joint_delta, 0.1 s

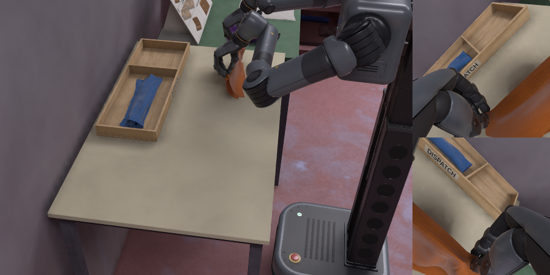R joints -4 58 -13 123 38 -68 28, 495 -328 110, -10 -5 -99, 99 12 -10, 0, tips 16 32 123, 23 46 123, 6 47 124, -13 48 121. L joints 55 14 -76 97 24 -91 85, 485 -129 102, -10 6 -99, -99 6 11, 0, tips 17 -43 121, 24 -57 124, 6 -54 123, -13 -53 121. Torso joints 745. Base. Camera 227 1426 1120, 16 -75 -65, -98 -21 0

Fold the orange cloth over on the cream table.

R585478446417511491484500t502516495i499492496m500496498r499501500 L518490511419541559464501t501492497i499507498m500500500r500500500 T501 B500500500
